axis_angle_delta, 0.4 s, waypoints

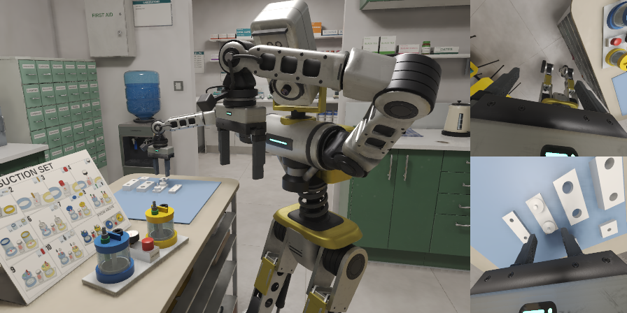R 229 -660 77, 0 0 -100, 51 -86 0, 48. L 360 182 333, 0 0 -100, 0 -100 0, 110. Base. Camera 715 728 520, -51 -82 -25, -85 53 -1

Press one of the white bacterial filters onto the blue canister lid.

right position: 0.0 0.0 -4.5
base: 0.0 0.0 0.0
